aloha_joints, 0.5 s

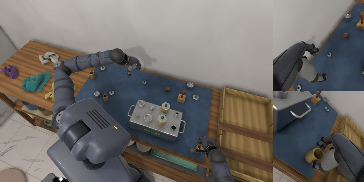R joints 37 68 -51 115 59 -51 17, 496 -281 64, 0 0 -100, 89 45 0, 34, tips 15 21 124, 24 70 126, 6 70 125, -10 40 63, -21 39 57. L joints 89 63 -74 112 67 -80 48, 552 278 270, 0 1 -100, -100 1 0, 59, tips 15 -9 124, 24 -84 125, 6 -84 125, -10 -40 66, -21 -39 59. Torso joints 706. Base. Camera 33 -200 1029, 44 39 -81, 65 -76 -1
[1.545, 1.093, -1.285, 1.955, 1.172, -1.392, 0.846, 0.62, 0.015, -0.009, 0.124, 0.024, -0.084, 0.125, 0.006, -0.084, 0.125, -0.010, -0.040, 0.066, -0.021, -0.039, 0.059, 0.644, 1.195, -0.893, 1.999, 1.028, -0.885, 0.303, 0.35, 0.015, 0.021, 0.124, 0.024, 0.070, 0.126, 0.006, 0.070, 0.125, -0.010, 0.040, 0.063, -0.021, 0.039, 0.057, 0.706, 0.000, 0.000, 0.000]

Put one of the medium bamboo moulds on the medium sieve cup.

[1.545, 1.093, -1.285, 1.955, 1.172, -1.392, 0.845, 0.62, 0.015, -0.009, 0.124, 0.024, -0.084, 0.125, 0.006, -0.084, 0.125, -0.010, -0.040, 0.066, -0.021, -0.039, 0.059, 0.818, 1.152, -0.881, 2.142, 1.086, -1.098, 0.386, 0.19, 0.016, 0.033, 0.122, 0.023, 0.062, 0.124, 0.006, 0.066, 0.123, -0.010, 0.040, 0.059, -0.021, 0.039, 0.053, 0.706, 0.000, 0.000, 0.000]
